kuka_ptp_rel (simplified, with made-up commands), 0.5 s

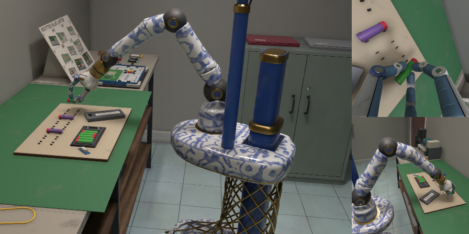R joints -23 28 -5 101 20 12 41, 647 209 71, 59 23 -77, 67 -68 31, 14, tips 0 -17 146, 11 6 145, -13 9 147. Torso joints 503. Base. Camera -513 1597 712, 40 -84 -37, -89 -45 5

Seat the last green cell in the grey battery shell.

PTP_REL {A1 -14.52, A2 -7.87, A3 -4.40, A4 12.64, A5 2.02, A6 -5.74, A7 9.43}
GRIP(0.1)
SET_index({index_x -0.5, index_y -0.1, index_z -1.3})
SET_middle({middle_x -2.4, middle_y 0.9, middle_z 0.5})
